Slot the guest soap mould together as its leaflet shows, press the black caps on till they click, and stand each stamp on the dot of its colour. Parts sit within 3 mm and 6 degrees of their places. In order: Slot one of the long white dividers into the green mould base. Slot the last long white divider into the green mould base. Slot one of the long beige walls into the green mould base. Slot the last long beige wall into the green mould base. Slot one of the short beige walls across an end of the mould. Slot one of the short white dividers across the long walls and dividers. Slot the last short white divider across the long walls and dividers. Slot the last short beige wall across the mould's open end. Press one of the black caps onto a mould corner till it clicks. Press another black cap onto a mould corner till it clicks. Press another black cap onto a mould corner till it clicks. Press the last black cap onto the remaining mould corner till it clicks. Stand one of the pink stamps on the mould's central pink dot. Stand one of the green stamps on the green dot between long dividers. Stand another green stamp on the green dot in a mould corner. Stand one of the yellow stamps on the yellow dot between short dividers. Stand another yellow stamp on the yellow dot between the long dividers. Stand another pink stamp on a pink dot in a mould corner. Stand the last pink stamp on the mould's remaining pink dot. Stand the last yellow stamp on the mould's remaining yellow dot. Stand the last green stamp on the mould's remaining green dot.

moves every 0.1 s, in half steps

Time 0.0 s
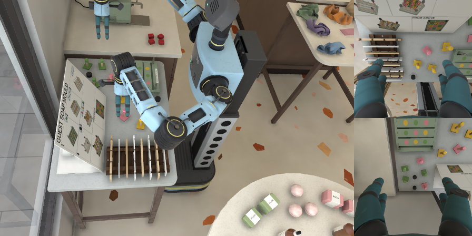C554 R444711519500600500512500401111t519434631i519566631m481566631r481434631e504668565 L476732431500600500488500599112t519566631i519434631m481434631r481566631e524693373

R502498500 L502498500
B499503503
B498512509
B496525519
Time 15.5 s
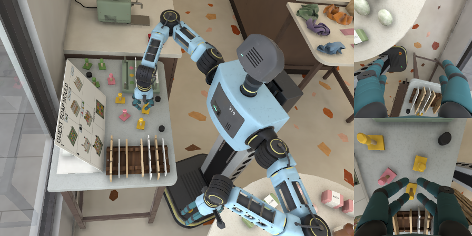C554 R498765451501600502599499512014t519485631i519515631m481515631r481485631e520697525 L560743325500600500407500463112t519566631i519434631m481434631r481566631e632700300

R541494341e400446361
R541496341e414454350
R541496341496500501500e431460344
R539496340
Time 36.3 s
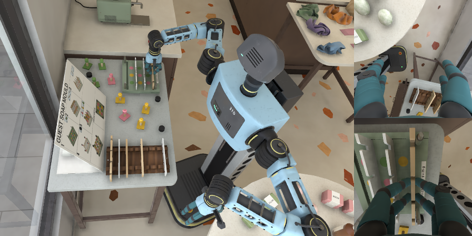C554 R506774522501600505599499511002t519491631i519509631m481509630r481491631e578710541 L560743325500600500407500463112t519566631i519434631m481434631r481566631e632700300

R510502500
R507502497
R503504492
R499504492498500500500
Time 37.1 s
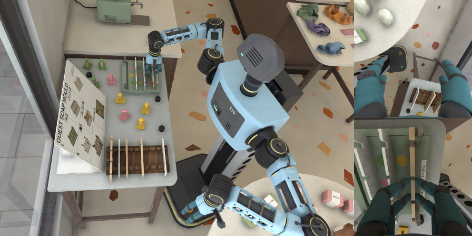C554 R506776522501600502599499511002t519491631i519509631m481509630r481491631e578710541 L560743325500600500407500463112t519566631i519434631m481434631r481566631e631700300

R502508500494500499500e502510498
R502508500
hold
R502502500
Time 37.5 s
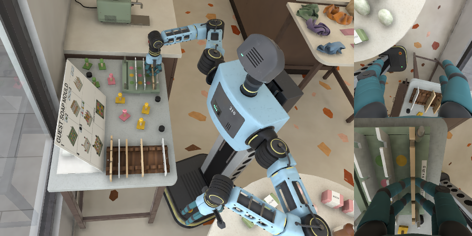C554 R506777522501600500599499511002t519491630i519509631m481509630r481491631e578711541 L560743325500600500407500463112t519566631i519434631m481434631r481566631e632700300

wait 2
Rt500509497i499485493m499485493r499515493
R500500500t500503499i500494498m500494498r500506498
Rt500499500i500501500m500501500r500499500
Rt500497500i500503500m500503500r500497500
Rt500495500i500505500m500505500r500495500
Rt500494500i500506500m500506500r500494500
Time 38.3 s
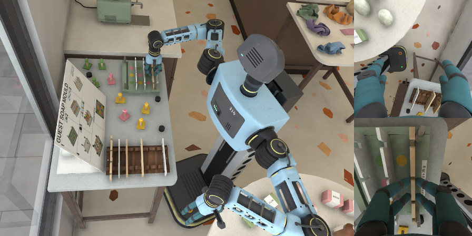C554 R506777522502600500599498511008t519488631i519512631m481513631r481488631e578711541 L560743325500600500407500463112t519566631i519434631m481434631r481566631e632701300

Rm500504500
Rt500498500i500503500
R502486498
R501464494
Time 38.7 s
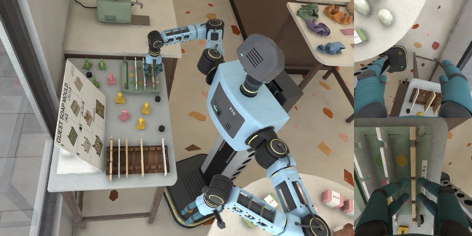C554 R506777522502600500599498511017t519483631i519517631m481516631r481483631e578711541 L560743325500600500407500463112t519566631i519434631m481434631r481566631e632701300

R494448473
R484446437e466498507
R475456398e430502506
R465472370
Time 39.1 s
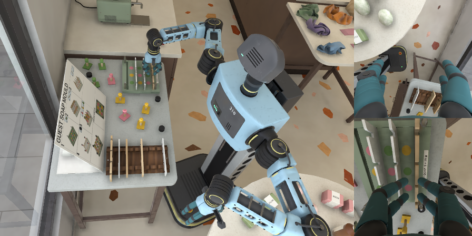C554 R504769514501600500599499511017t519484631i519517631m481516631r481483631e574711542 L560743325500600500407500463112t519566631i519434631m481434631r481566631e632700300

R461484356
R460492349
R461494347
R461496345498498502500
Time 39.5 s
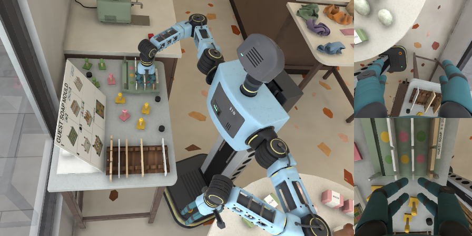C554 R497767490502600501599498511017t519484631i519517631m481516631r481483631e552708541 L560743325500600500407500463112t519566631i519434631m481434631r481566631e632700300

R461496345
R461494345
R461494345498500502500
R461494345
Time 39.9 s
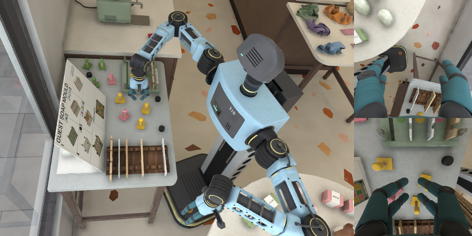C554 R490766465501600501599498512017t519484631i519517631m481516631r481483631e527702531 L560743325500600500407500463112t519566631i519434631m481434631r481566631e632700300

R459496345e380468382
R459496345e394472373
R459496345e409474365
R461494345e424482359
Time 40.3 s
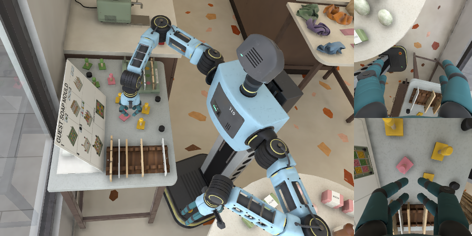C554 R483765440501600501599498512017t519484631i519517631m481516631r481483631e508698510 L560743325500600500407500463112t519566631i519434631m481434631r481566631e632700300

R461494345e439488356
R459494347497500504500
R459496347
R461498347
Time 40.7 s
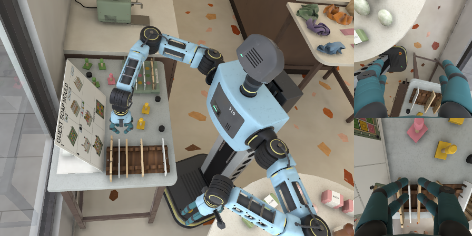C554 R476765415501600501599499512017t519484631i519517631m481516631r481483631e498696486 L560743324500600500407500463112t519566631i519434631m481434631r481566631e632700300

R463502356
R467512373
R474524402
R484534440
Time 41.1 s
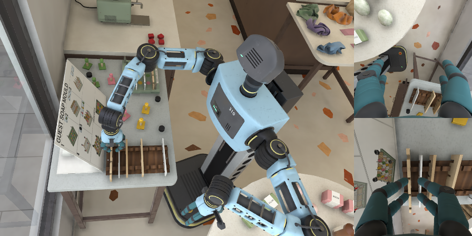C554 R470766393501600501599498512017t519484631i519517631m481516631r481483631e498699463 L560743324500600500407500463112t519566631i519434631m481434631r481566631e632700300

R491532472
R495522491
R498510500
hold
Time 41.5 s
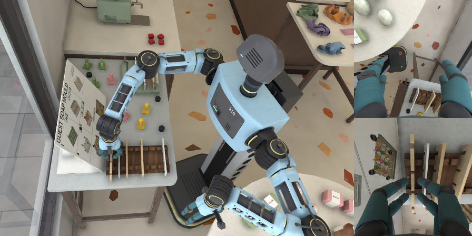C554 R469770389500600501599500512017t519484631i519517631m481516631r481483631e499702458 L560743324500600500407500463112t519566631i519434631m481434631r481566631e632700300

hold
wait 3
R501498504
R501498506
hold
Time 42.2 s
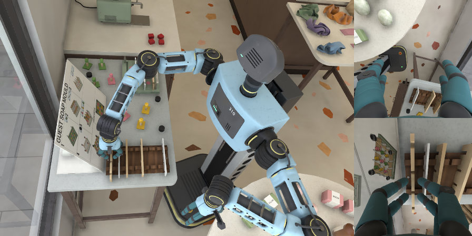C554 R469770389500600500599500512017t519484631i519517631m481516631r481483631e499702458 L560743324500600500407500463112t519566631i519434631m481434631r481566631e632700300

hold
hold
hold
R502512502
R501524504
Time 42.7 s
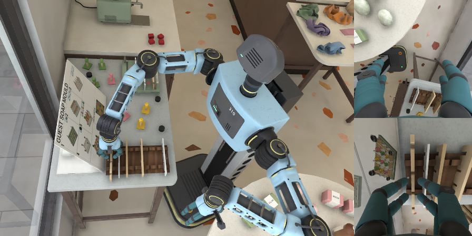C554 R468771389500600500599500512017t519484631i519517631m481516631r481483631e499702459 L560743324500600500407500463112t519566631i519434631m481434631r481566631e632700300

R501532504
R501532504
R502526502
R502522502t500504500i500494500m500495500r500506500
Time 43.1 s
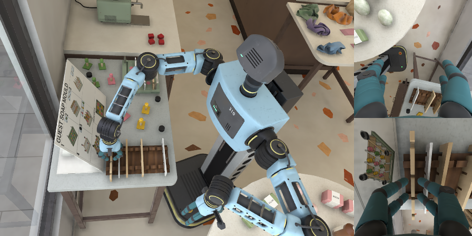C554 R468776390500600500599500512017t519484631i519517631m481516631r481483631e499704458 L560743324500600500407500463112t519566631i519434631m481434631r481566631e632700300

R500514502
R499510504t500504500i500494500
Rt500505500i500494500m500495500r500506500
Ri500494500m500495500r500506500
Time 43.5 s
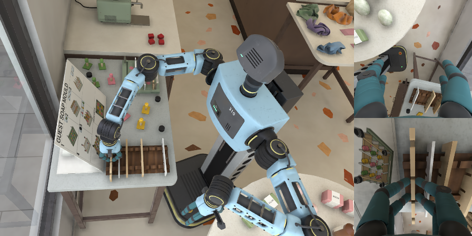C554 R468778390500600500599500512007t519488631i519511632m481512631r481489631e499705458 L560743324500600500407500463112t519566631i519434631m481434631r481566631e632700300

Rt500505500i500499499m500495500r500501499
R502500502t500502499i500493497m500495498r500506497
R502500502t500507496i500486493m500488494r500513493
Rt500511494i500479489m500482490r500520490
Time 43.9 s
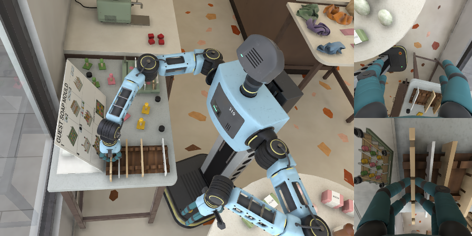C554 R468778390500600500599500512003t519490631i519509631m481510631r481490631e499706458 L560743324500600500407500463112t519566631i519434631m481434631r481566631e632700300

R502488502t500512494m500482490r500520490
R502468502
R501438506t500511495 L502498502
R502410514
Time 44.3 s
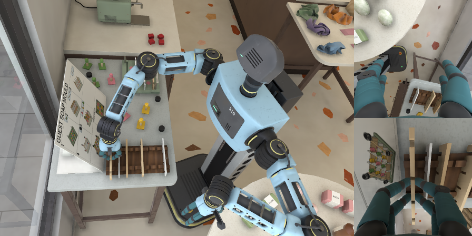C554 R468773390500600500599500512002t519490630i519509631m481509631r481491631e499704459 L560743324500600500407500463112t519566631i519434631m481434631r481566631e632700300

R503402541
R503408580
R505430616
R504458643502500498500e502472634
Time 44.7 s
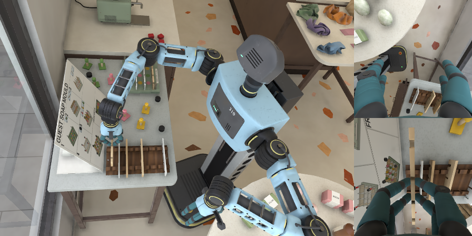C554 R469759402499600500599501512002t519490630i519509631m481509631r481491631e498696471 L560743324500600500407500463112t519566631i519434631m481434631r481566631e632700300

R506480655e511484638
R506492657e522492636
R508498658e532500633
R508500658504500499500
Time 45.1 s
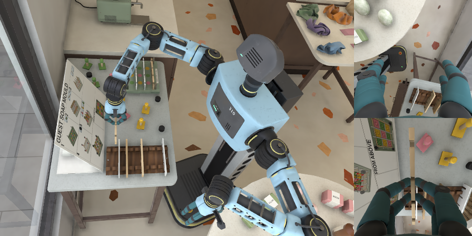C554 R469757427499600500599501512002t519490630i519509631m481509631r481491631e501694494 L560743324500600500407500463112t519566631i519434631m481434631r481566631e632700300

R508500659
R508500659
R508500659505500497500
R506500659
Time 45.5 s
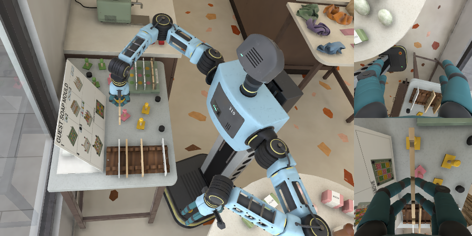C554 R470757453499600502599500512002t519490630i519509631m481509631r481491631e510696514 L560743325500600500407500463112t519566631i519434631m481434631r481566631e632700300

R506500659
R506500659504500499500
R508500659
R508500658
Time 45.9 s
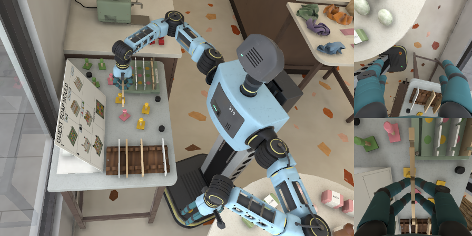C554 R471757479500600503599500512002t519490630i519509631m481509631r481491631e524701529 L560743325500600500407500463112t519566631i519434631m481434631r481566631e632700300

R508500658504500499500
R508500658
R508506658504500499500e574526533
R506516655e566528527
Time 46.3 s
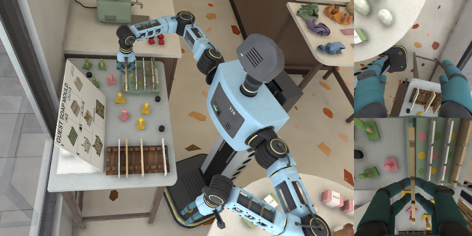C554 R472757504500600504599499512002t519490630i519509631m481509631r481491631e538704537 L560743325500600500407500463112t519566631i519434631m481434631r481566631e632700300

R507536629
R506562586504500501500
R505572545
R503566519
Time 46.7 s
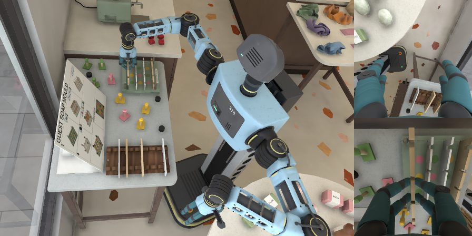C554 R473767518501600505599499512002t519490630i519509631m481509631r481491631e545707539 L560743325500600500407500463112t519566631i519434631m481434631r481566631e632701300

R503544509502500500500
R504524503
hold
hold
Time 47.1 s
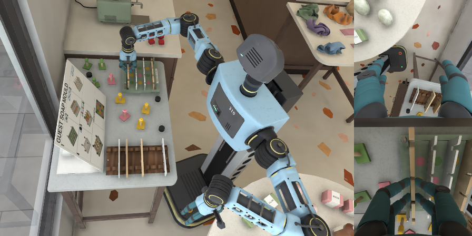C554 R473771518501600505599499512002t519490630i519509631m481509631r481491631e544707539 L560743325500600500407500463112t519566631i519434631m481434631r481566631e632701300

hold
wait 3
R503498496
hold
hold
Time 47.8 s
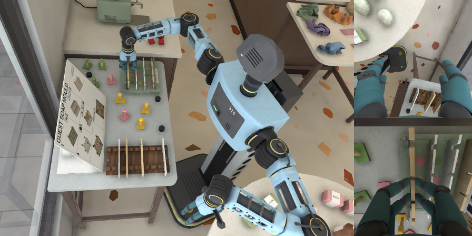C554 R473771518501600505599499512002t519490630i519509631m481509631r481491631e544707539 L560743325500600500407500463112t519566631i519434631m481434631r481566631e632701300

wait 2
R502500500
R502504500500502500500
R504508503
R504512501502502500500
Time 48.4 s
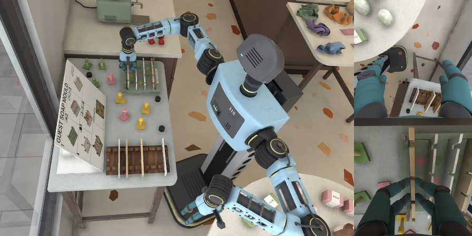C554 R473772518501600505599499512002t519490630i519509631m481509631r481491631e544707539 L560743325500600500407500463112t519566631i519434631m481434631r481566631e632701300

R502512500
R500508500
R496504499
R494500499
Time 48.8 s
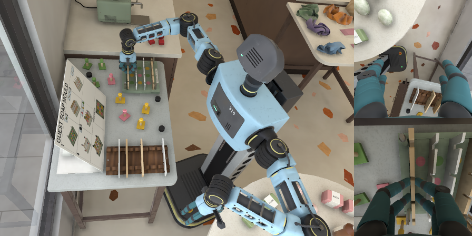C554 R473774518501600506599498511002t519490630i519509631m481509630r481491631e544707539 L560743325500600500407500463112t519566631i519434631m481434631r481566631e632701300

R494500497i500482491m500482490r500518491
R494500497
R496502497
R503502494
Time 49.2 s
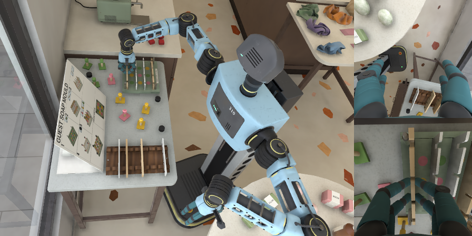C554 R471774518501600506599498511002t519490630i519509631m481509630r481491631e542707539 L560743325500600500407500463112t519566631i519434631m481434631r481566631e632701300

R505502493498500502500
R507504493496500501500
R507506497494500499500
R504508499492500499500
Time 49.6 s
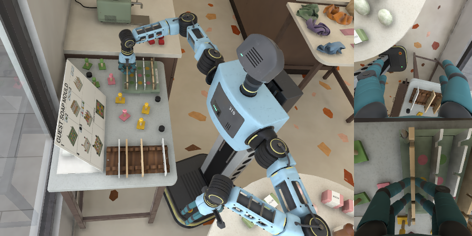C554 R472775517501600504599499511002t519491630i519509631m481509630r481491631e543707539 L560743325500600500407500463112t519566631i519434631m481434631r481566631e632701300

R504508499492500499500
R502508500
R504508501
hold
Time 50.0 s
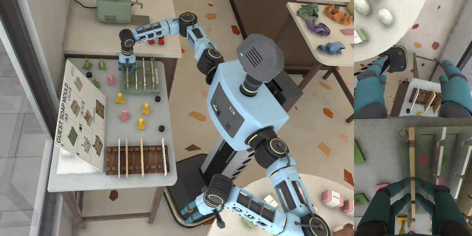C554 R472777518501600501599499511002t519490630i519509631m481509630r481491631e543707539 L560743325500600500407500463112t519566631i519434631m481434631r481566631e632701300

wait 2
R502500498m500482491
Rt500505498i500491496m500491496r500509496
R502498498t500499500i500501500m500501500r500499500
Rt500498500i500502500m500502500r500497500
Rt500496500i500504500m500504500r500496500
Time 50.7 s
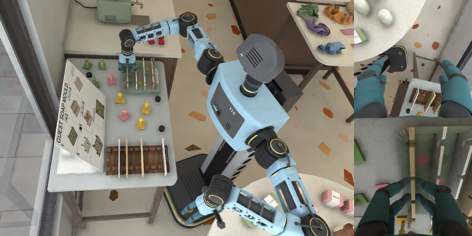C554 R472777518501600501599499511006t519488630i519511631m481512631r481489631e543707539 L560743325500600500407500463112t519566631i519434631m481434631r481566631e632701300

Rt500496500i500504500m500504500r500496500
hold
Ri500504500r500497500
Rt500499500m500502500
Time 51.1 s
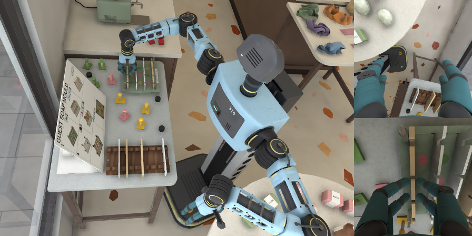C554 R472777517501600501599499511014t519485631i519515631m481515631r481485631e543707539 L560743325500600500407500463112t519566631i519434631m481434631r481566631e632701300

R502486498t500499500r500498500
R503464496
R509450473
R519446438
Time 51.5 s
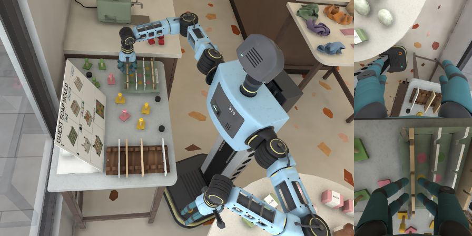C554 R472772515501600501599499511016t519484631i519517631m481516631r481484631e544707539 L560743325500600500407500463112t519566631i519434631m481434631r481566631e632701300

R527456399e487502494
R534472372t500499501
R538484356498498500500
R541494351
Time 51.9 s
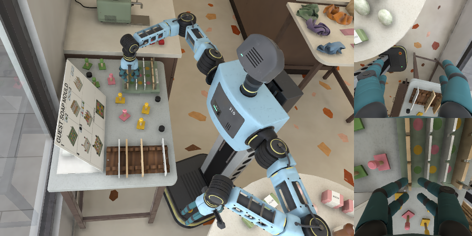C554 R477767495501600501599499512017t519483631i519517631m481516631r481484631e541706538 L560743325500600500407500463112t519566631i519434631m481434631r481566631e632700300

R542496349
R544498349
R544498349498500500500
R544498347
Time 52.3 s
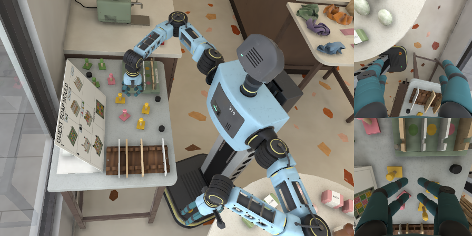C554 R483767471500600501599500512017t519483632i519517631m481516631r481484631e530703533 L560743325500600500407500463112t519566631i519434631m481434631r481566631e632700300

R542498347e407472426
R542498347e405470413
R542498347e407466399
R544498349
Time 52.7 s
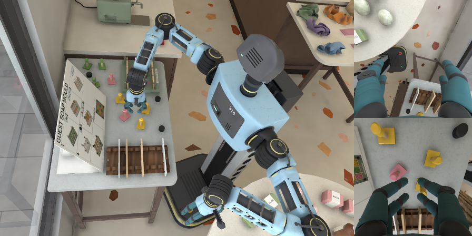C554 R490766446500600501599500512017t519483632i519517631m481516631r481484631e514699519 L560743325500600500407500463112t519566631i519434631m481434631r481566631e632700300

R544498349
R544498349
R542498347496498501500
R542500349
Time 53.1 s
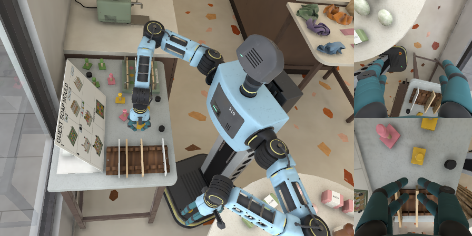C554 R496766421500600501599500512017t519483632i519517631m481516631r481484631e502695498 L560743324500600500407500463112t519566631i519434631m481434631r481566631e632701300

R540506359e469496361
R537516374
R528526405
R518534440
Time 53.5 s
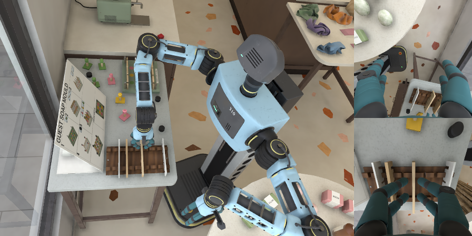C554 R501769401500600501599500513017t519483632i519517631m481516631r481484631e498695477 L560743324500600500407500463112t519566631i519434631m481434631r481566631e632700300

R509532471
R504522490
hold
hold
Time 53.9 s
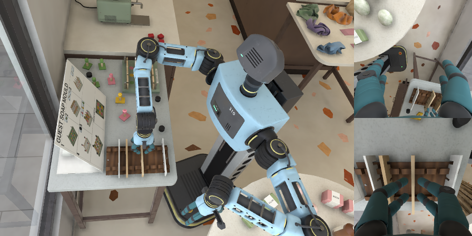C554 R502772399500600500599500513017t519483632i519517631m481516631r481484631e497698473 L560743324500600500407500463112t519566631i519434631m481434631r481566631e632700300

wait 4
R501500504
hold
hold
hold
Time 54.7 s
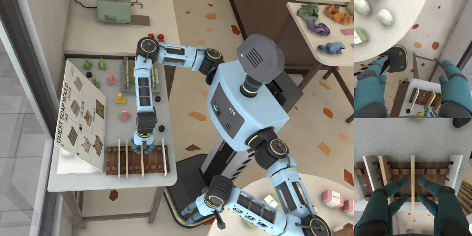C554 R502773399500600500599500513017t519483632i519517631m481516631r481484631e497698473 L560743324500600500407500463112t519566631i519434631m481434631r481566631e632700300

R499510504
R499522504
R499532504
R502532502
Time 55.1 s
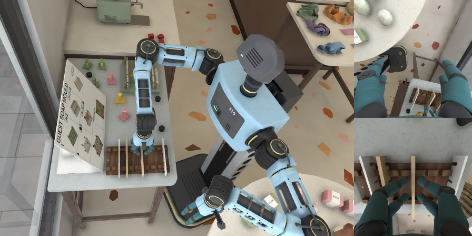C554 R501776399500600500599500513017t519483632i519517631m481516631r481484631e497699473 L560743324500600500407500463112t519566631i519434631m481434631r481566631e632700300

R502528502
R502522502t500506500i500495500m500496501r500505500
R502516502
Rt500506499i500495500m500496500r500505500
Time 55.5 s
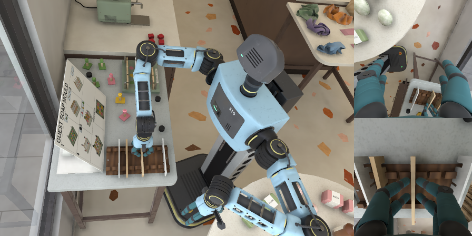C554 R501780399500600500599500513009t519488632i519513631m481514631r481487631e497701472 L560743324500600500407500463112t519566631i519434631m481434631r481566631e632700300

R502504502t500506500i500495500m500494500r500505500
Rt500506500i500495500m500494500r500505500
Rt499500500i500499500r500505500
Rt500504498i500494498m500495498r500504498
Rt500508496i500487494m500488494r500511495
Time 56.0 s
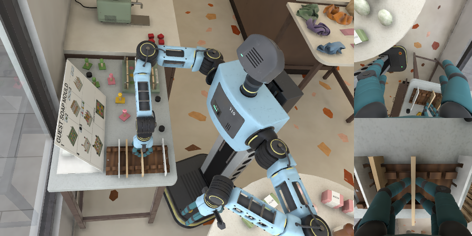C554 R501780399500600500599500513005t518490632i519511632m481511632r481490632e497701472 L560743324500600500407500463112t519566631i519434631m481434631r481566631e632700300

Rt500513493i500481490m500482490r500518490
R500488502t500514493i500480490m500481490r500519490
R502468502i500481490
R500444512500498500500t500512494
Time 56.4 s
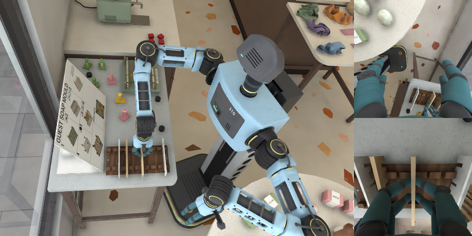C554 R501779399500600500599500513002t519492631i519510631m481510631r481491631e497701473 L560743324500600500407500463112t519566631i519434631m481434631r481566631e632700300

R497424528500496500500
R492422561500482500500
R485434599500466500500
R480456630502448498500
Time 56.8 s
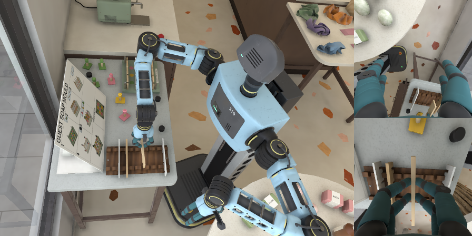C554 R500767407499600499598501521002t519491631i519510631m481510631r481491631e498696482 L560743324500600500407500463112t519566631i519434631m481434631r481566631e632700300

R477474648502436498500e537490642
R476484654502430498500
R478488654502426498500
R478490654502422498500
